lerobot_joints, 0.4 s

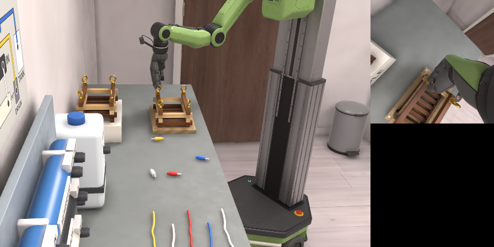R joints 36 2 70 -105 113, 602 -164 126, 25 53 -81, -33 -74 -59, 4, tips 16 34 125, 20 55 126, 3 51 124, -10 40 66. Torso joints 872. Base. Camera 1579 1264 784, -56 -70 -43, -79 61 5
{"j1.pos": 36.0, "j2.pos": 1.7, "j3.pos": 69.6, "j4.pos": -105.4, "j5.pos": 113.3, "grip.pos": 4, "thumb_x.pos": 15.6, "thumb_y.pos": 34.0, "thumb_z.pos": 125.4, "index_x.pos": 20.2, "index_y.pos": 54.5, "index_z.pos": 126.3, "middle_x.pos": 2.6, "middle_y.pos": 51.2, "middle_z.pos": 123.7, "ring_x.pos": -10.0, "ring_y.pos": 40.4, "ring_z.pos": 65.6, "t1.pos": 871.8, "forward.pos": 0.0, "left.pos": 0.0, "turn_left.pos": 0.0}

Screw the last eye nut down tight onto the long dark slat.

{"j1.pos": 34.0, "j2.pos": -1.1, "j3.pos": 72.9, "j4.pos": -107.1, "j5.pos": 159.9, "grip.pos": 0, "thumb_x.pos": 13.2, "thumb_y.pos": 52.6, "thumb_z.pos": 119.4, "index_x.pos": 20.0, "index_y.pos": 46.3, "index_z.pos": 123.4, "middle_x.pos": 4.2, "middle_y.pos": 43.7, "middle_z.pos": 120.1, "ring_x.pos": -10.0, "ring_y.pos": 40.7, "ring_z.pos": 64.8, "t1.pos": 871.8, "forward.pos": 0.1, "left.pos": 0.0, "turn_left.pos": 0.0}
